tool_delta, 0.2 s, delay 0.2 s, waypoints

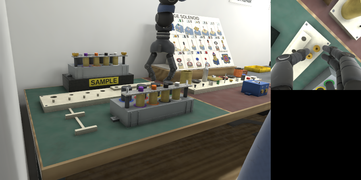R 124 198 888, 1 100 -1, 93 -1 -36, 38, tips 0 -31 177, 15 30 178, -15 29 178. Base. Camera 268, 1 28 96, 100 -4 0

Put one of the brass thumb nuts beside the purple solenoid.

R500501505501500500499t500501500i500500500m500500500 B499500500
